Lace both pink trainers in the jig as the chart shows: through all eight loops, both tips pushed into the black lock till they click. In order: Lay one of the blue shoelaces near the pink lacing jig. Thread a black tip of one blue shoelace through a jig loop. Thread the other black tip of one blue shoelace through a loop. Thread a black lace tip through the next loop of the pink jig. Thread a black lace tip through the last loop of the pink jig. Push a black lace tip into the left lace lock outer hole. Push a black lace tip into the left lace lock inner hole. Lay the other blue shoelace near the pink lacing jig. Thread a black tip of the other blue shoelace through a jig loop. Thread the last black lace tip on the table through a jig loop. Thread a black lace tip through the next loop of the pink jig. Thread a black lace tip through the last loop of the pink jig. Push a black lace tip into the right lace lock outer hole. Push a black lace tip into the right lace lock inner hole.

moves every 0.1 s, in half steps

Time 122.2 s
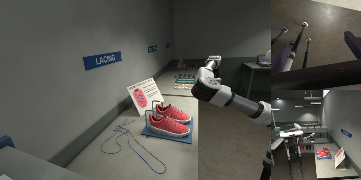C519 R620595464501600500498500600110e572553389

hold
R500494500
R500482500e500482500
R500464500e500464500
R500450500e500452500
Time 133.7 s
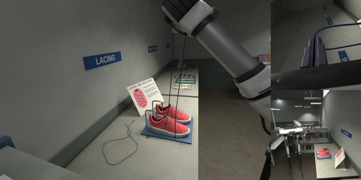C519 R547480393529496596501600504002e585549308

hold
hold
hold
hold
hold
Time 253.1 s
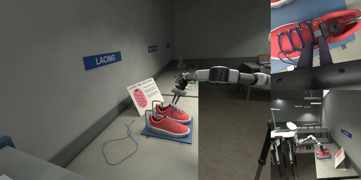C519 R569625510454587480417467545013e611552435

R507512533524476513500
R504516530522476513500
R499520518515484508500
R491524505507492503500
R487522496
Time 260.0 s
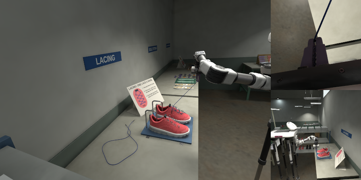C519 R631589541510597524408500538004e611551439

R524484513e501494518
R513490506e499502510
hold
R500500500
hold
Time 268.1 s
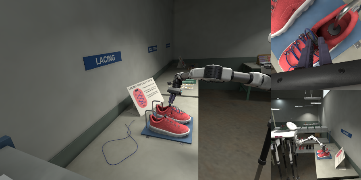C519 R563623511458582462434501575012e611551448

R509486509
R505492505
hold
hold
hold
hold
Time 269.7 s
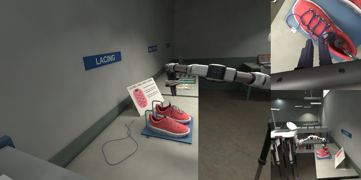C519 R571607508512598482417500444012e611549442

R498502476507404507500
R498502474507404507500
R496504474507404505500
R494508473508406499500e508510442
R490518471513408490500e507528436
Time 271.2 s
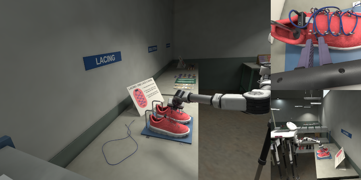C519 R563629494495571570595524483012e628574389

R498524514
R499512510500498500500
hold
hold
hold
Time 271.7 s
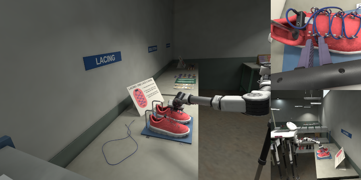C519 R563631496493571570596524484012e628576389

R498506500484504498500
R496510503465508497500
R497514505457510498500
R496516503461510498500
R496516503475506498500
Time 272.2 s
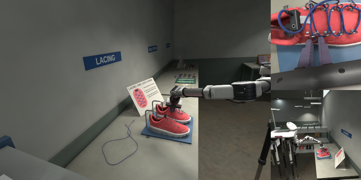C519 R562634497500588548595516472012e621564400

R498512502490502499488
R500508502
hold
hold
hold
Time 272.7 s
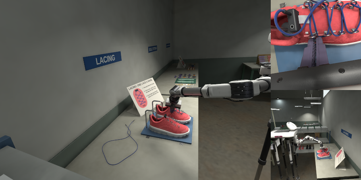C519 R562635497500589546595515471004e620563403

hold
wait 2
R497496496
R494490487498500500500
R494480473492500503500
R498472462484500504500
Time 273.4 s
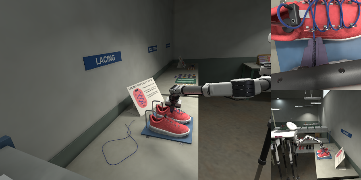C519 R561633493499590543594516471004e621561402

R507462448473502508500
R512454442463504511500
R517450437463504511500e524420500
R521448434473502508500e529452480
R526448427488500504500e542484445
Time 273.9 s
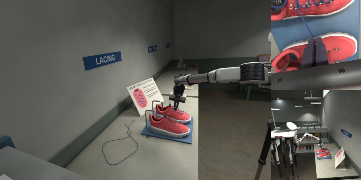C519 R566621478491598519592515464004e626543400

R531446423504500499500
R536444418512500496500
R538442418516500496500
R539442419518500495500
R539444419518500495500
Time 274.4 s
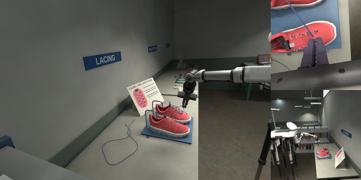C519 R575606458493595530593517467004e644542381

R539442419518500495500
R539442419518498495500
R537444420516498498500
R533446424514500498500
R527454435
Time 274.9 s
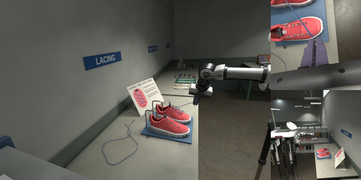C519 R584593438494591541593520470004e664544368

R518464447
R513474462
R508482473502500500500
R506488485
hold
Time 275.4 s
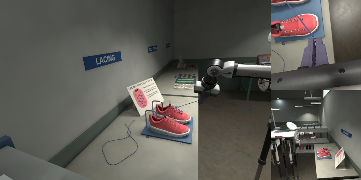C519 R587588431494590542593520470004e671544365

hold
R500498498
hold
hold
hold
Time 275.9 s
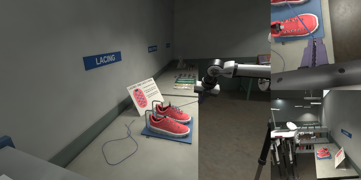C519 R587588431494590542593520470004e671543365

hold
hold
hold
hold
hold
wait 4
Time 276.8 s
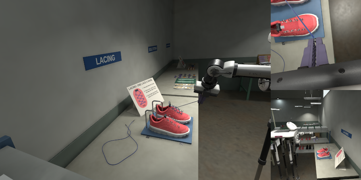C519 R587588431494590542593520470004e671543365

hold
hold
hold
hold
hold
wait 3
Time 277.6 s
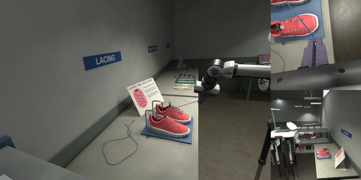C519 R587588431494590542593520470004e671543365

hold
hold
hold
hold
hold
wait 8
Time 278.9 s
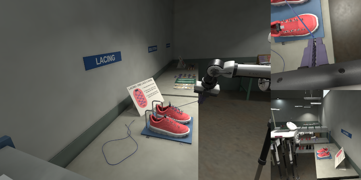C519 R587588431494590542593520470004e671543365

hold
hold
hold
hold
hold
hold
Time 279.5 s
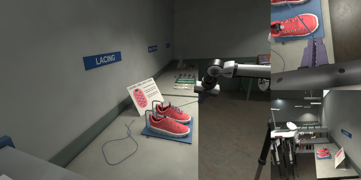C519 R587588431494590542593520470004e671543365

hold
hold
hold
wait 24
R491504520503500495500
R482512543507498493500
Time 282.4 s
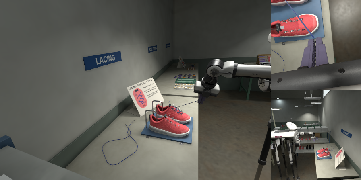C519 R586588432495590543594519470004e670544366

R470524571511496490500
R463532590514494488500
R459534605516492487500e418532532
R457536607516492487500
R457536607514492486500
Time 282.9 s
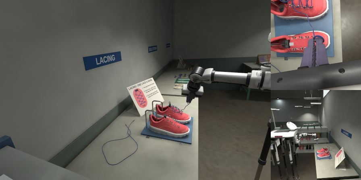C519 R577596455503585553597512477004e651550373

R459534603514492486500
R460534601514492488500
R460534599514492488500
R462534597513494490500
R465534592511494492500
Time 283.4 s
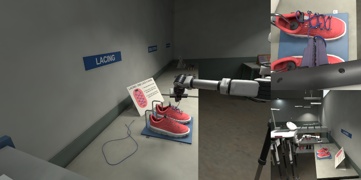C519 R566605481509577563599502484004e632558387

R470532587507496495500
R475532580
R482530567
R486528553
R491520534
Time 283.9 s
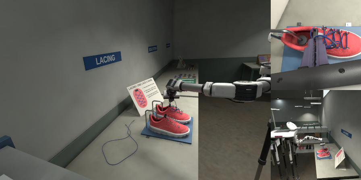C519 R560613500510575566599499485004e621564400

R495514519
hold
R500502502
hold
hold
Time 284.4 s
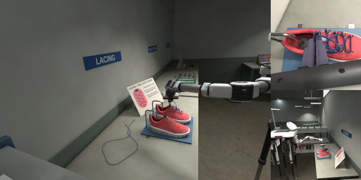C519 R560615503510575566599500485004e620565402

R500514502
R501524504
R501524506
R501514506
R501508506
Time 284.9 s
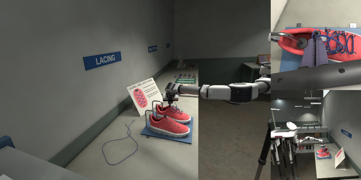C519 R560620504510575566599500485004e619567403

R501508504
R500510502
R500512500
hold
R500506500500500500500
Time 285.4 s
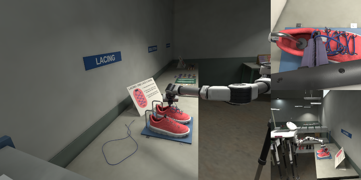C519 R560621505510574566599500485004e619568403

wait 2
R500508500
R500512498
R500516498
R500518498
R500518498
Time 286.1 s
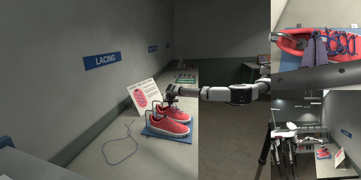C519 R560621505509573567599501486004e619569403

hold
hold
R500518498494500499500
R500516498492500501500
R500516500488500502500
R500516500488500500500
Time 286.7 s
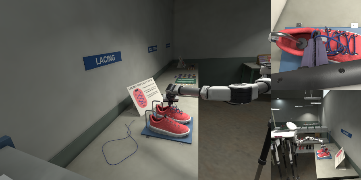C519 R560622505509575566599501486004e619567403

R500516500488500500500
R500514500490500501500
R500508498
hold
hold
R500506498
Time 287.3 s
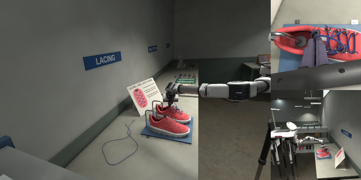C519 R560623505508578561599501486004e618565405

R500504498498500498510
R500504498498500498508
hold
R500504498498500500500
hold
hold
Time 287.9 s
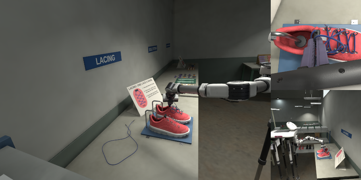C519 R560623505509579561599500486011e618565405

hold
hold
R500498500
R499494496
R499490490
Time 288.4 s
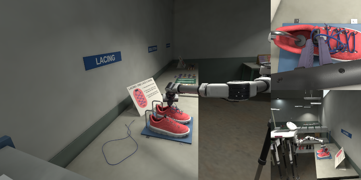C519 R560623504509579561599500486012e618564405

R498488488
R498488488
R499492492
hold
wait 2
R499486494
